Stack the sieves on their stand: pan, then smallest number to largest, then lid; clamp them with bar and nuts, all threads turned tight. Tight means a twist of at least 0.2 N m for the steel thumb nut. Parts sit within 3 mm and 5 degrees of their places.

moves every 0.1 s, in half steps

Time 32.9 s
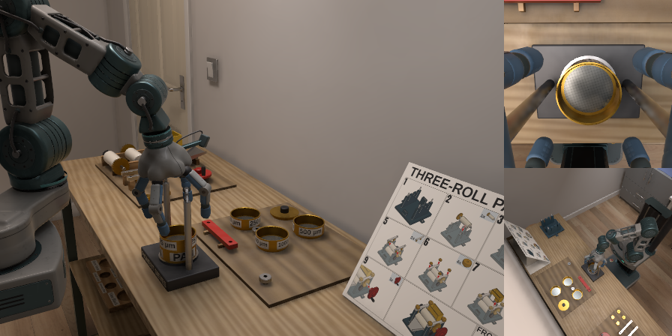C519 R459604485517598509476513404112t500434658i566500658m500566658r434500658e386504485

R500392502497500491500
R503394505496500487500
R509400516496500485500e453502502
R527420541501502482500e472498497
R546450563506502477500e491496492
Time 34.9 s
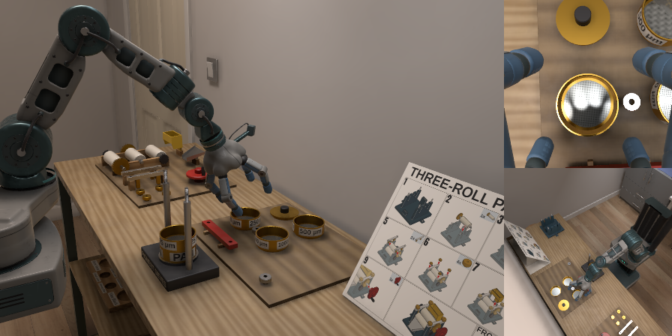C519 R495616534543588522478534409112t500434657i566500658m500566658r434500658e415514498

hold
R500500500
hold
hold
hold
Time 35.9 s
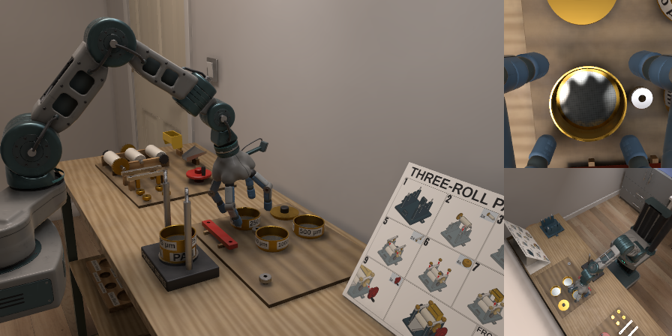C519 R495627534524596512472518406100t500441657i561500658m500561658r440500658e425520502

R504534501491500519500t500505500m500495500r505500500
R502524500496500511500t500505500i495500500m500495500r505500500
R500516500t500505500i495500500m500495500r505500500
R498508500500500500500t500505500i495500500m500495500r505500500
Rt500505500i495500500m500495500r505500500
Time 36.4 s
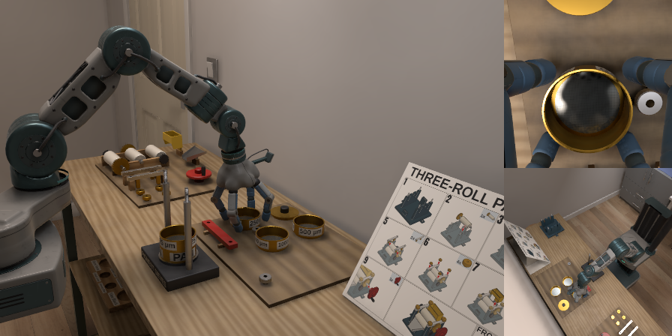C519 R496631534517598509471513405087t500448657i555500658m500555658r446500658e432524504

Rt500505500i495500500m500495500r505500500
Rt500505500i495500500m500495500r505500500
Rt500505500i495500500m500495500r505500500
Rt500500499i495500500m500499500r505500500
Rt500499500i499500500r501500500
Rt500506499i492500498m500491498r508500498
R500496500t500513498i483500496m500482496r517500496
R500488500t500518496i474500493m500474493r526500493
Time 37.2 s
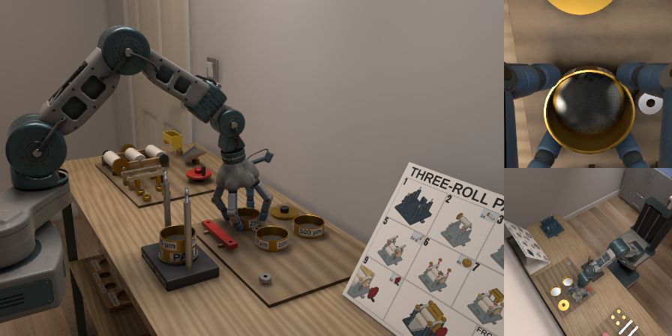C519 R495631534517598509471513405076t500454657i548500657m500549657r453500658e432524504

R500476500r525500493
R500460500
R500450500t500515496
R500450500
R500462500
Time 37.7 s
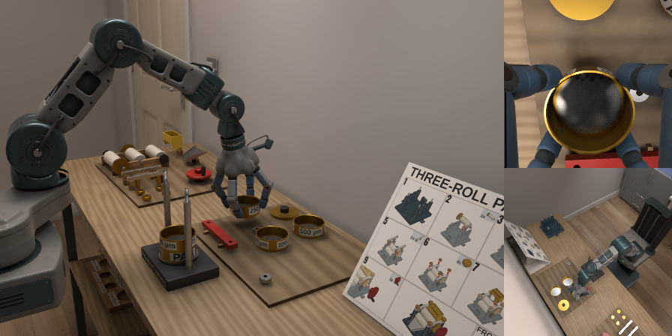C519 R495621534517598509471514405075t500455657i547500657m500549657r453500657e428520502

R502480500
hold
hold
hold
R492476488501500494500
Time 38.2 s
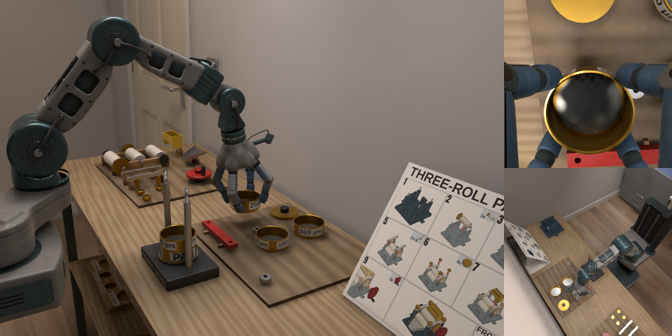C519 R496619534517598509471513405075t500455657i547500657m500549657r453500657e427519502

R483450479502500488500
R473424469503498482500
R470412462503498480500
R468406460504500478500
R469404458504500478500
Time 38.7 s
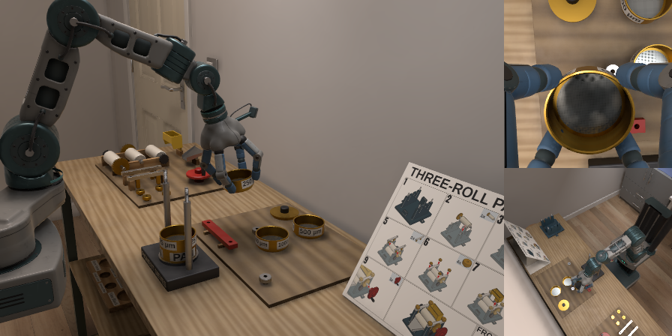C519 R490602527530595512474520406075t500455657i547500657m500549657r453500657e407509494

R467406456501498480500
R464412451501498484500
R457420444500500488500
R452428437497500493500
R445444430496500501500
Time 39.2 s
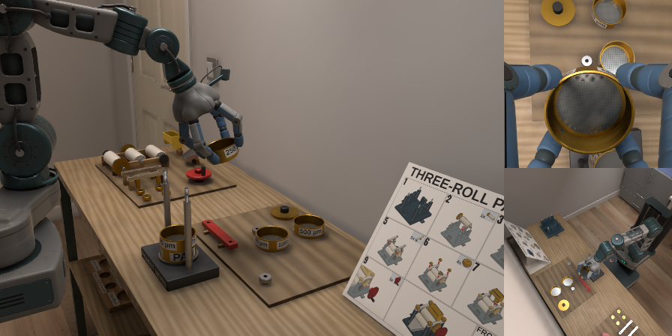C519 R479577512546588514479526406075t500455657i547500657m500549657r453500657e382504485

R443460421492500509500
R439478416491498517500
R439494416490498523500
R445520419489500527500
R451546431491500529500
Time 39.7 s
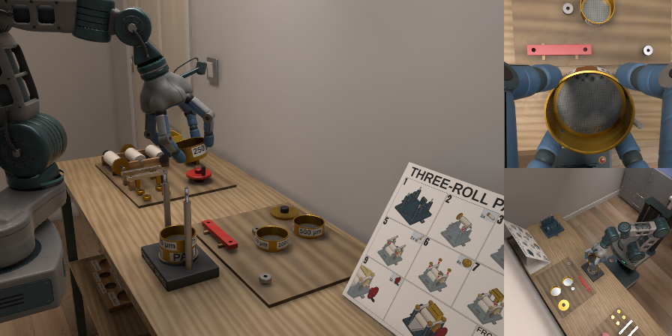C519 R464573491533594508477516404075t500455657i547500657m500549657r453500657e370506486

R467576454496500524500i476501493r524501493
R486596477501500518500i476501493r524501493
R495606491504498515500i476501493r524501492
R500604498504498513500i476501493r524501492
R500592500503500509500i476501493r524501493
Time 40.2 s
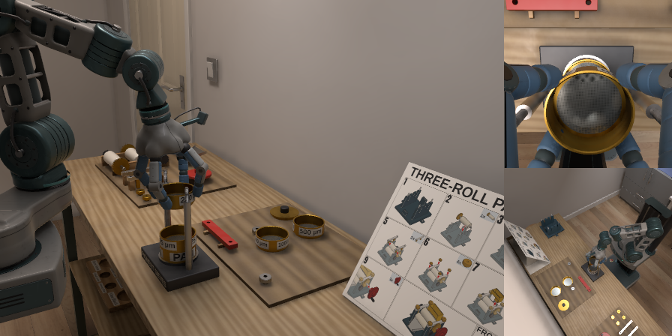C519 R459598485517598509476513404075t500455657i547500657m500549657r453500657e382504485

R500576500501500504500i476502493r524502493
R500554500i476502493r524502493
R500534498i476502493r524502493
R498516500i476502493r524502493
Ri476502493r524502493
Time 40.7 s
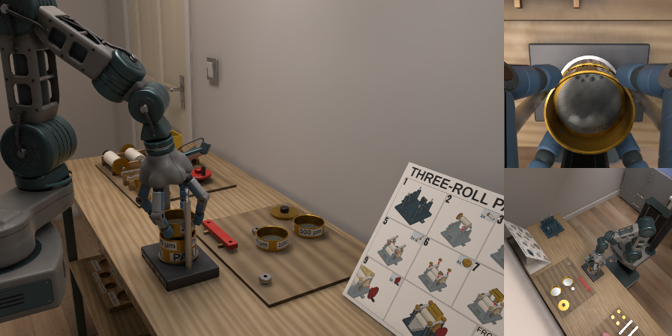C519 R459611485515598509476513404075t500455657i547500657m500549657r453500657e391504484

R500500500i476502493r524502493
Ri476502493r524502493
Ri476502493r524502493
Ri476502493r524502493
R500502500i476502493r524502493
R500510500i476502493r524502493
R500516500i476502493r524502493
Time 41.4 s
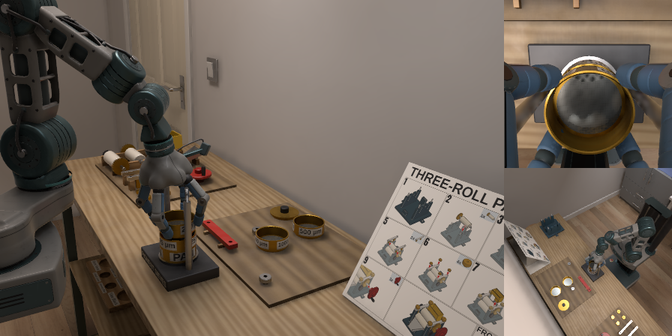C519 R459612485515598509476513404075t500455657i547500657m500549657r453500657e392504484

R500514500i476502493r524502493
R502508500i476502493r524502493
R500504500t500516495i476502493r524502493
Ri476502493r524502493
Ri476502493r524502493
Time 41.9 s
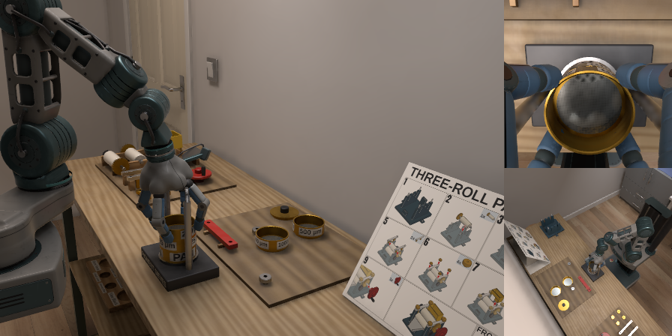C519 R459614485515598509476513404075t500455657i547500657m500549657r453500657e394504484

Ri476502493r524502493
Rt500508498i488501497m500487497r512501497
R500498500t500500501i501500500m500500501r501500500
Rt500498500i502500500m500502500r498500500
Rt500496500i504500500m500504500r496500500
R500498500t500489500i510500500m500510500r490500500
R500496500t500480500i518500500m500518500r482500500
R500482500t500485500i514500500m500513500r485500500
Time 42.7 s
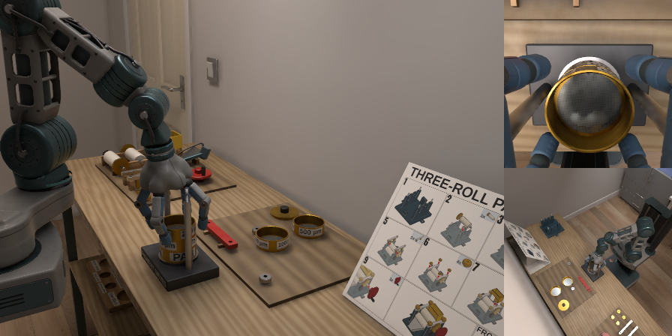C519 R459613485515598509476513404105t500438657i561500658m500562658r440500658e393504484

R500458500
R500430500498500498500m500501499r497500500
R500408500497500495500
R500396500497502491500
R500392500496502489500e439502510
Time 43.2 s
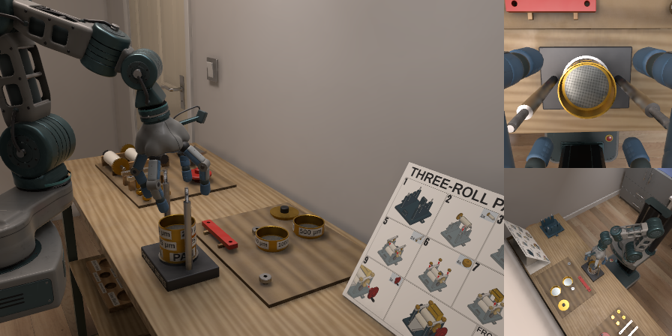C519 R459592485521598507475512404112t500434657i566500657m500566657r434500658e379505486

R513398506496502487500e455500504
R535410518499502482500e478500500
R564436531502502478500
R584470541504502476500
R595496547504502476500
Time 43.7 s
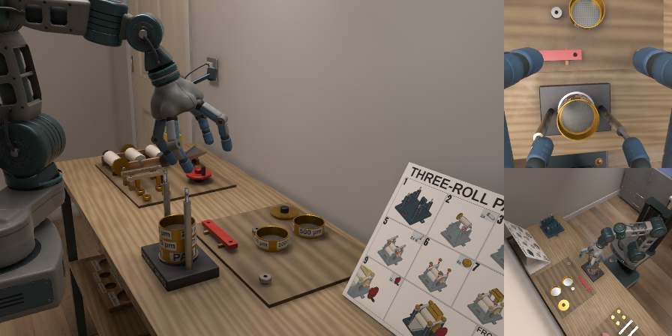C519 R474575492538592507476517404112t500434657i566500657m500566657r434500658e376504485

R599512548506504477500
R597520547508504479500
R595528547509502483500
R592538544508502487500
R590548544508502489500
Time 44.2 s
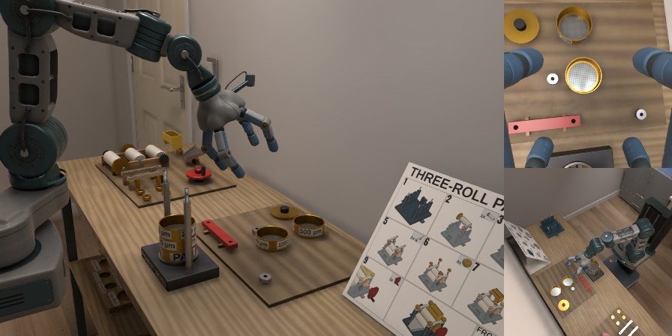C519 R499582504550586511476526406112t500434657i566500657m500566657r434500658e396504486

R586556543507502493500e590524518
R583564539507500497500
R577572536508500501500
R575574535508502503500
R575576535507502505500
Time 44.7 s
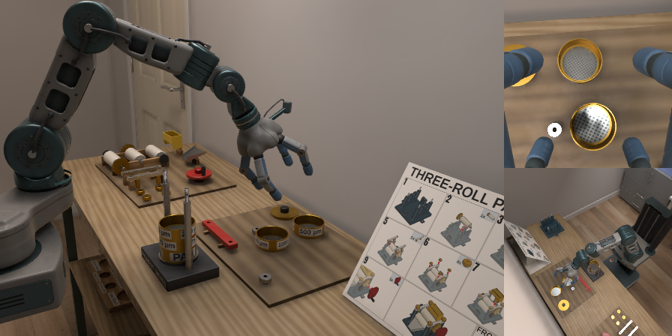C519 R519599515549586515474531408112t500434657i566500657m500566657r434500658e421512490

R573576537507500505500
R568572532507500505500
R558564526505502505500
R545550522504502503500
R532534516504500501500
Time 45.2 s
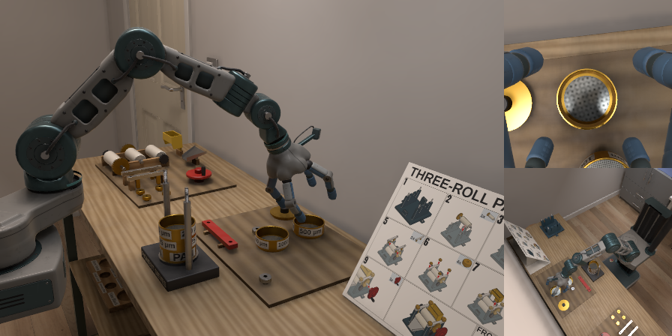C519 R534615523544588518471533410112t500434657i566500657m500566657r434500658e442524494

R519520509
hold
hold
hold
hold
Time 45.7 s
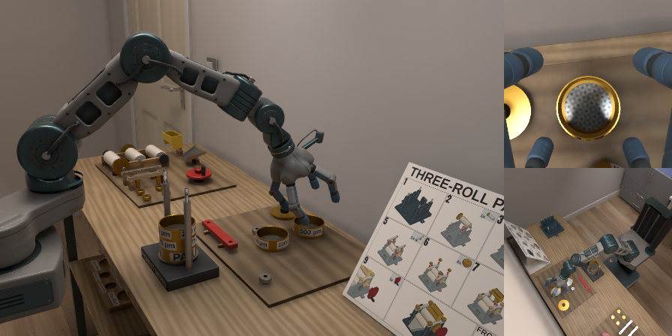C519 R536617523545587519472534410112t500434657i566500657m500566657r434500658e445526494

R502518500496500513500t500506500i495500500m500494500r505500500
R504534501490500525500
R506546499487500530500t500506500i495500500m500494500
R502546500487500528500t500505500i495500500m500494500r505500500
R500540500490500525500t500505500i495500500m500495500r505500500
